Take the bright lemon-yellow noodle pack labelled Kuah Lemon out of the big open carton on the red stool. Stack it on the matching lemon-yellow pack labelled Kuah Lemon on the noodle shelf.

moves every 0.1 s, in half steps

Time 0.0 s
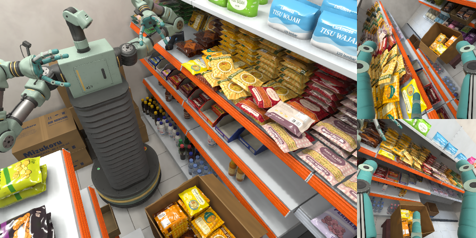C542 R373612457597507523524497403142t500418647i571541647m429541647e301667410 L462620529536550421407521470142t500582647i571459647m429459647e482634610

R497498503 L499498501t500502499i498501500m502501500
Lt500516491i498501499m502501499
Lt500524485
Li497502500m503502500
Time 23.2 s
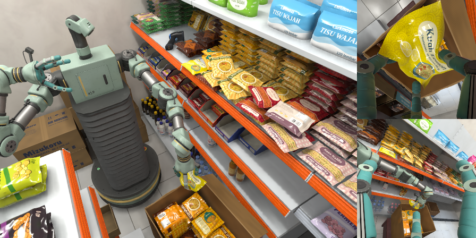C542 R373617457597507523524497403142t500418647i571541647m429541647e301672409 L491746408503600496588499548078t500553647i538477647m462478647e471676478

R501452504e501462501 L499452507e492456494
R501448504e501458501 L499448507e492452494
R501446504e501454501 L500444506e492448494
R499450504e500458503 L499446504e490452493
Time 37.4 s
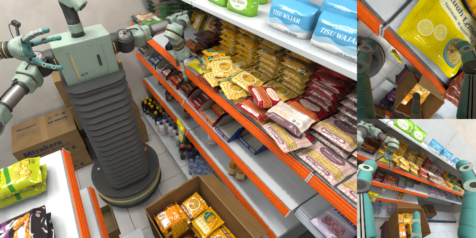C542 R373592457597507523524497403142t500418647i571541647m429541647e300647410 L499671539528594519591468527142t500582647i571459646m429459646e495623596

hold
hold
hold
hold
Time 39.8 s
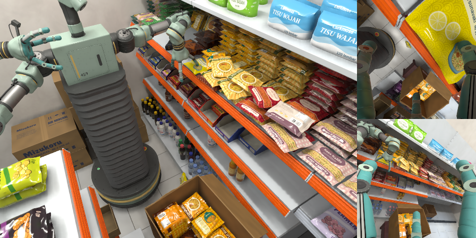C542 R373592457597507523524497403142t500418647i571541647m429541647e300647410 L493672537512598517593483534142t500583646i571459646m429459646e495624596

L482474493t500497501
L489470497501498501500t500498501
L494466500503500500500
L496464501503500497500t500501500
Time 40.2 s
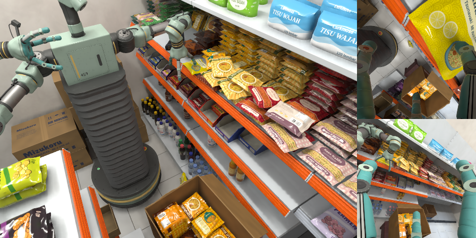C542 R373592457597507523524497403142t500418647i571541647m429541647e300647410 L491669536509598518592485535142t500580647i571459646m429459646e496625594

L496464501503500497500
L496466501503500497500
L494474500t500501500
hold
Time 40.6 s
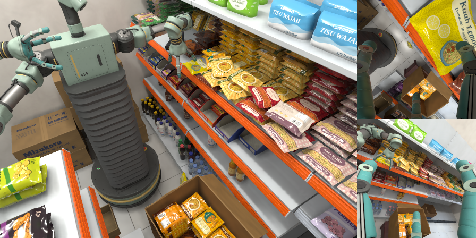C542 R373592457597507523524497403142t500418647i571541647m429541647e300647410 L490663536511598519592483535142t500582647i571459646m429459646e498625591

hold
hold
hold
hold
L487498482494498503500
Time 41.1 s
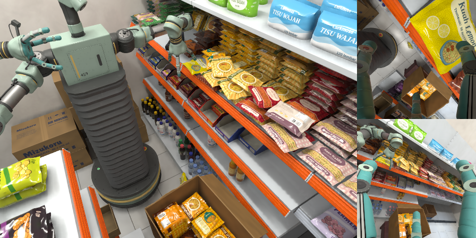C542 R373592457597507523524497403142t500418647i571541647m429541647e300647410 L490663536511598519592483535142t500582647i571459646m429459646e498626590

L476498459490496507500
L462496428483492508500
L452496406480490508500e540534404
L444496387479488504500e541530374
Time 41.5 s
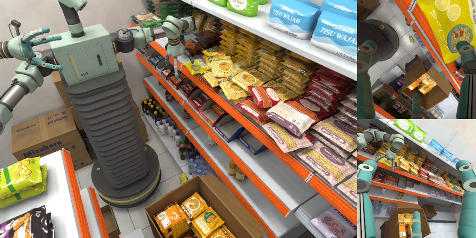C542 R373592457597507523524497403142t500418647i571541647m429541647e300647410 L486663527507599513592489538142t500582647i571459646m429459646e502629582

L438498375482488496500e540518350
L435502370486486483500e535498322
Re501504499 L434506371492486469500e521472302
L437512374497486458500e502450289
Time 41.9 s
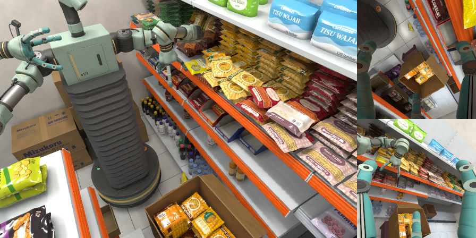C542 R373592457597507523524497403142t500418647i571541647m429541647e300647410 L477664507512599506588487546142t500582647i571459646m429459646e507630557

L441518378500488452500e481432288
L447530384506494449500e463428292
L451544391510498451500e443432300
L458560398514502452500e427444310
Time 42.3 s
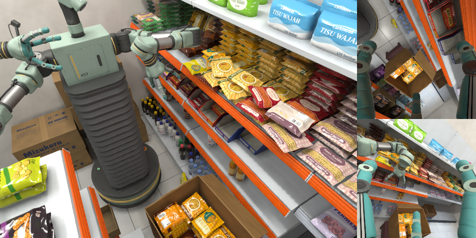C542 R373592457597507523524497403142t500418647i571541647m429541647e300646410 L469668488537593509579464549142t500582647i571459646m429459646e503620524

L461574404516506453500e410456319
L465588408519512456500e396474327
L468602411521516459500e386492337
L472614418521520465500e383512354
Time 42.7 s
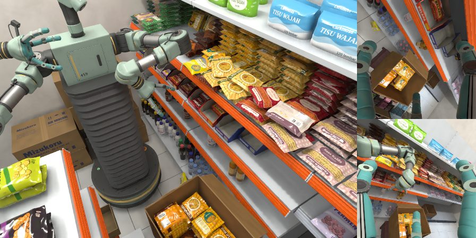C542 R373592457597507523524497403142t500418647i571541647m429541647e300646410 L464680473558580516570441540142t500582647i571459646m429459646e488614495

L475624426521522473500e392538377
L479630436520524483500e411566405
L482636445517526492500e431590430
Re503508500 L487640456517528500500e451602453
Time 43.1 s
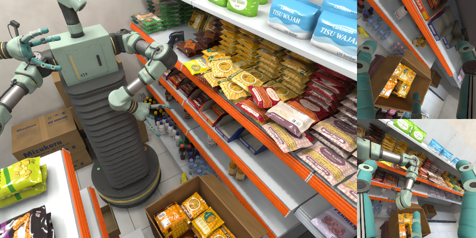C542 R373592456597507523524497403142t500418647i571541647m429541647e300646410 L460700461570569517565428524142t500582647i571459646m429459646e473622478

L490644465516528507500
L494644475515528516500
L496646482515530521500
L500646492515530527500
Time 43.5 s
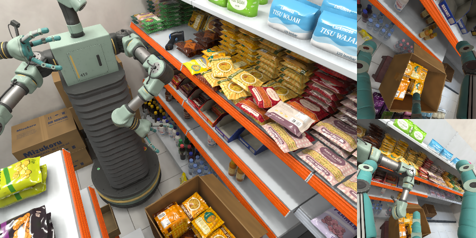C542 R373592457597507523524497403142t500418647i571541647m429541647e301646410 L459723456568572514572431507142t500582647i571459646m429459646e468639475

L501646499515532530500
L503646508517532531500
L503646517520534531500
L504642527520534531500
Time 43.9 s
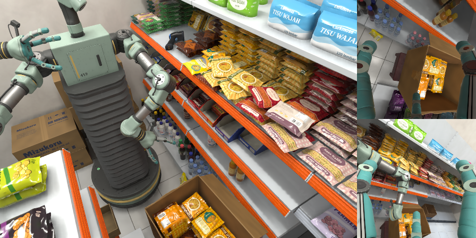C542 R373592457597507523524497403142t500418647i571541647m429541647e301646410 L459747456558581511581443488142t500582647i571459646m429459646e470655480

L506636537521536530500
L507628547521536530500
L508620557521538527500
L508612568523538526500
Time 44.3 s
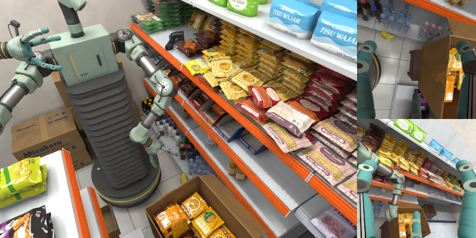C542 R373592457597507523524497403142t500418647i571541647m429541647e301646410 L459768462547588511585459466142t500582647i571459646m429459646e472668488

L510606575521540524500
L510598583523540523500
L510592592524540521500
L510584600523540520500
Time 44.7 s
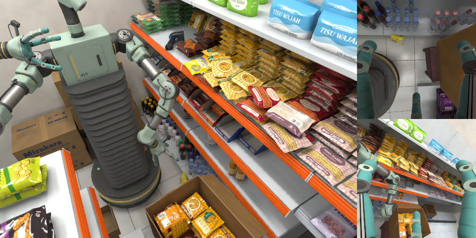C542 R373592457597507523524497403142t500418647i571541647m429541647e301646410 L460785474538592513579475444142t500582647i571459646m429459646e474678496

L511578608524542518500
L512572615523542517500
L512566620524542516500
L511560622523540514500
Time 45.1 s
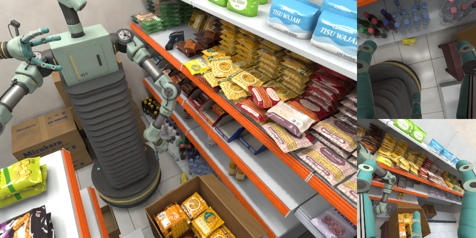C542 R373592457597507523524497403142t500418647i571541647m429541647e301646410 L462797491533593517566491425142t500582647i571459646m429459646e475684505

L511554619523540514500
L509546609520536511500
L510540595518532510500
L508532576514524509500
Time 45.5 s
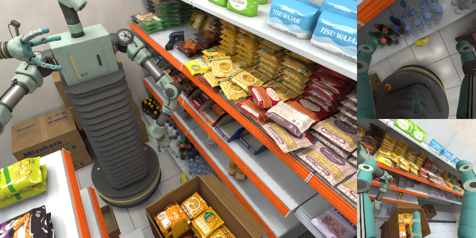C542 R373592457597507523524497403142t500418647i571541647m429541647e301646410 L463805508530593522549504413142t500582647i571459646m429459646e476689512

L505524559511518506500
L503514540507512504500
hold
hold
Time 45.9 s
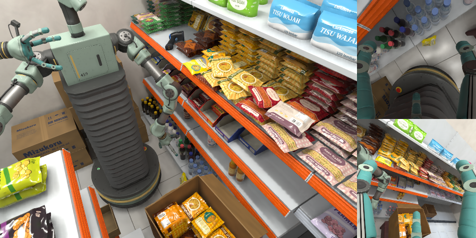C542 R373592457597507523524497403142t500418647i571541647m429541647e301646410 L464808516529593524542510410142t500582647i571459646m429459646e475691515

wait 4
L501498501
hold
hold
L501500501
R500504503e500510500 L501504501e503508506
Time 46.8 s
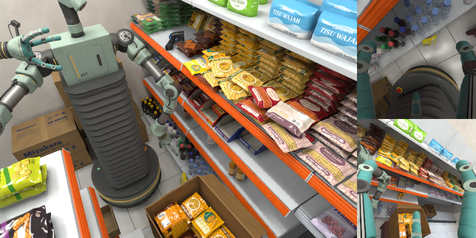C542 R373592457597507523524497403142t500418647i571541647m429541647e301646410 L464809516529593524542510410142t500582647i571459646m429459646e475691515

R500510503e500518500 L501512501e503516506
R500520503e500526500 L501520501e501526504
R499528504e500534500 L499530501e500532500
R499538504e500544500 L499538501e500540500
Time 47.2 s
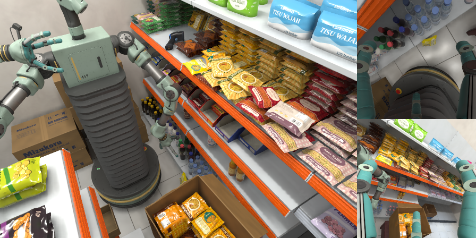C542 R373596457597507523524497403142t500418647i571541647m429541647e301649410 L465812516529593524542510410142t500582647i571459646m429459646e476694516

R499546504e501554501 L499548501e499550499
R500556503e501562501 L499554501e497556500
R500562503e500570503 L500562500e494562500
R500564503e500572503 L500564500e494564500
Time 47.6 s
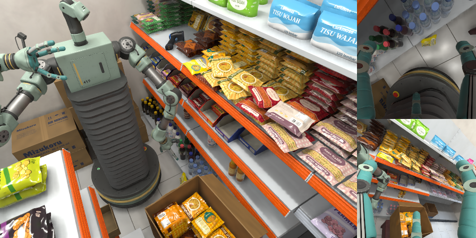C542 R373605457597507523524497403142t500418647i571541647m429541647e301658410 L464821516529593524542510410142t500582647i571459646m429459646e475702516

R500562503e499568501 L500562500e496564499
R500560503e499566501 L500560500e499562499
R500560503e500566500 L500558500e499562499
R500558503e500564500 L501558501e500560500
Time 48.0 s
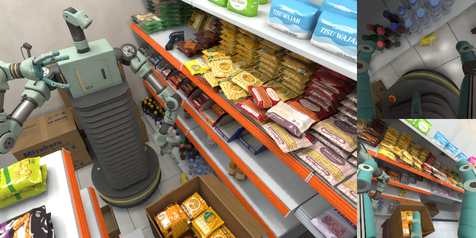C542 R373615457597507523524497403142t500418647i571541647m429541647e300668410 L464831516529593524542510410142t500582647i571459646m429459646e475712516

R499556504e501562501 L500556503e500560500
R499556504e501562501 L500556503e500558500
R499554504e500560500 L499554501e500556500
R500556503e501562501 L499556501e499558499
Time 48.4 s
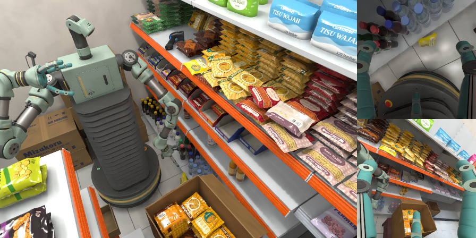C542 R373624457597507523524497403142t500418647i571541647m429541647e300677410 L464840516529593524542510410142t500582647i571459646m429459646e475722516

R500554503e500560500 L500554500e500556497
R500556503e500562500 L500556500e499558499
R500554503e500560500 L500554500e500556500
R500552503e500560500 L500554500e500556500
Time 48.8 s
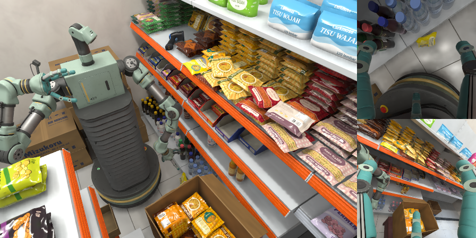C542 R373633457597507523524497403142t500418647i571541647m429541647e300686410 L464849516529593524542510410142t500582647i571459646m429459646e475730516

R500552503e500558500 L500552503e500556500
R500552503e501558501 L500552503e500556500
R499552501e501558501 L500552503e500554500
R499552501e501558501 L500554500e499556499
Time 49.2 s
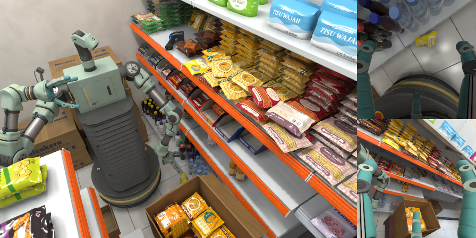C542 R373641457597507523524497403142t500418647i571541647m429541647e300695410 L464858516529593524542510410142t500582647i571459646m429459646e475739516

R499552501e501558501 L500554500e499556499
R500552503e500558500 L500554500e499556499
R500552503e500558500 L500552500e500556500
R500556503e500562500 L500556500e499558499
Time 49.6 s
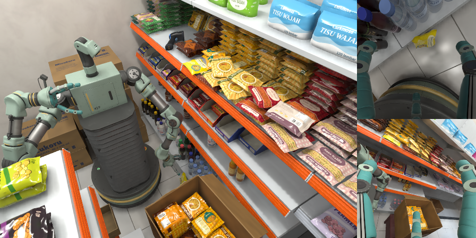C542 R373650457597507523524497403142t500418647i571541647m429541647e300704410 L464867516529593524542510410142t500582647i571459646m429459646e475748516

R500556503e500562500 L500556500e501558499
R500558503e501564501 L499558501e501560499
R500558503e501564501 L499558501e500560500
R500560503e501566501 L500558503e497560500
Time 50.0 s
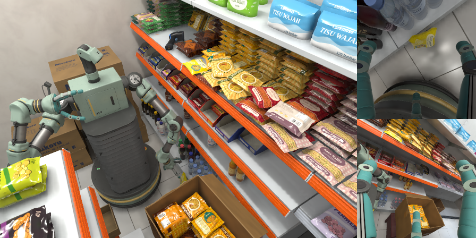C542 R373659457597507523524497403142t500418647i571541647m429541647e300713410 L464876516529593524542510410142t500582647i571459646m429459646e475757516

R499556504e501562501 L501556501e497558500
R499552504e500558500 L500552500e500556500
R500554503e500560500 L500554500e500558500
R500554503e500560500 L500554500e501558499
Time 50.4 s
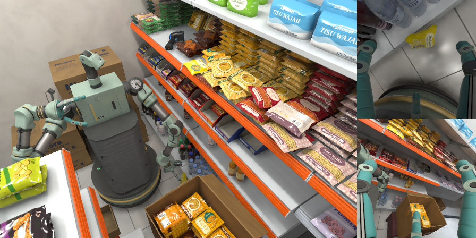C542 R373668457597507523524497403142t500418647i571541647m429541647e300722410 L464885516529593524542510410142t500582647i571459646m429459646e475766516

R500558503e500564500 L500558500e499560499
R499556501e500562500 L500558500e499560499
R499556501e500562500 L499556501e500558500
R499556501e500562500 L499556501e500558500
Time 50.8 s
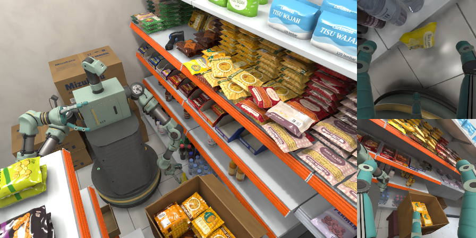C542 R373677457597507523524497403142t500418647i571541647m429541647e300731410 L464894516529593524542510410142t500582647i571459646m429459646e475775516

R500556503e500562500 L499556501e500558500
R500556503e500562500 L500556500e500558500
R500554503e501558499 L500554500e501556499
R500548503e503552497 L500548500e506552497
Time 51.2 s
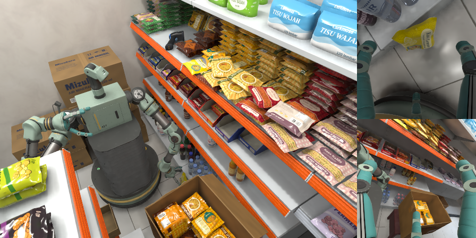C542 R373686457597507523524497403142t500418647i571541647m429541647e300740410 L464903516529593524542510410142t500582647i571459646m429459646e475784516

R500540503e503544497 L501540501e508544497
R500530503e503534497 L501530501e507536499
R500520503e501526499 L501522501e503526500
R500512503e500518500
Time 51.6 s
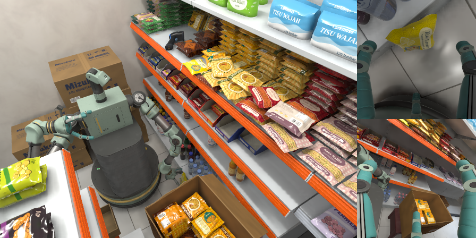C542 R373691457597507523524497403142t500418647i571541647m429541647e301745410 L465908516530593524542510410142t500582647i571459646m429459646e476790516

Re501510501
L499502501
hold
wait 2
Lt500502499
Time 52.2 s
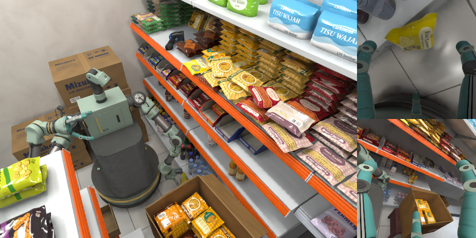C542 R373692457597507523524497403142t500418647i571541647m429541647e301746410 L465909516529593524542510410142t500582647i571459646m429459646e476791516

Lt500508496i499500500m500501500
Lt500508496i494503503m506504503
Lt500508496i494503503
Lt500508495i494503502m506503502
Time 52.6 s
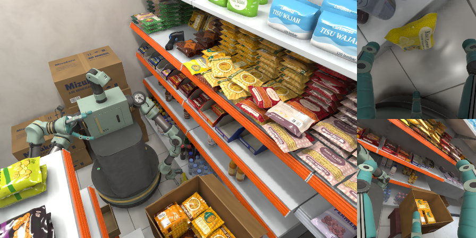C542 R373692457597507523524497403142t500418647i571541647m429541647e301746410 L465909516529593524542510410142t500591642i567462649m433462649e476791516

Lt500508495i494503502m506503502
Lt500508495
Lt500508494i495503501m505503501
Lt500507495
